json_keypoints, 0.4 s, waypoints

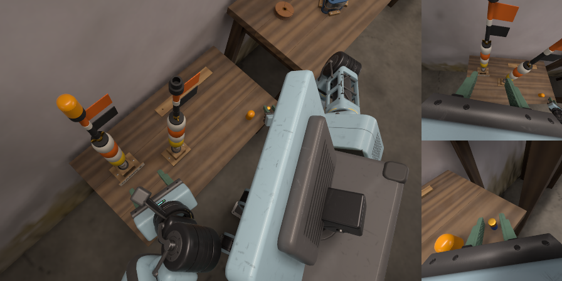R 246 -518 637, 46 -68 -57, -83 -56 -1, 33. L 482 101 1127, 63 -31 -71, -44 -90 0, 60. Base. Camera 390 144 1698, 3 -33 -94, -89 -44 13
{"right": {"points": [190.7, -437.2, 705.8, 268.1, -503.6, 637.3, 224.3, -533.2, 636.9]}, "left": {"points": [406.3, 137.7, 1212.3, 464.2, 64.6, 1126.8, 499.7, 136.8, 1126.9]}, "base": [0.0, 0.0, 0.000]}

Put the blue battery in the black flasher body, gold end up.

{"right": {"points": [190.9, -437.3, 703.9, 259.6, -509.5, 635.1, 233.2, -527.4, 634.8]}, "left": {"points": [406.4, 137.7, 1212.2, 464.2, 64.6, 1126.6, 499.7, 136.8, 1126.7]}, "base": [-0.1, 0.1, 0.000]}
